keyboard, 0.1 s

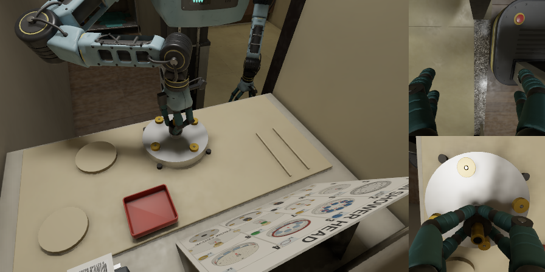R -43 472 485, -1 100 -1, 59 0 -81, 3, tips 20 -9 127, 19 9 129, -19 22 131, -19 -19 131. L 275 781 1021, 0 100 0, -91 0 -41, 112, tips 19 66 131, 19 -66 131, -19 -66 131, -19 66 131. Base. Camera 1358, 6 73 68, 100 -8 0

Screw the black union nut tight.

R> e1 x2
